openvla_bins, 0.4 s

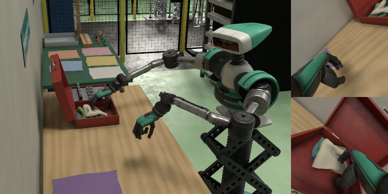R -277 69 2073, -24 91 35, -94 -11 -33, 54, tips 15 15 123, 23 84 124, 6 83 124, -10 40 66, -21 39 60. L -5 180 1604, -2 91 42, 100 -1 8, 28, tips 15 -25 125, 24 -68 126, 6 -68 125, -10 -40 66, -21 -39 60. Base. Camera 951, 2 -91 -41

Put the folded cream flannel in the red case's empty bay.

123 130 128 128 128 128 255 128 109 127 128 134 130 129 137 130 128 128 128 128 128 128 128 128 128 128 128 128 75 128 128 128 128 128 128 128 128 128 128 128 128 128 128 128 128 128 128
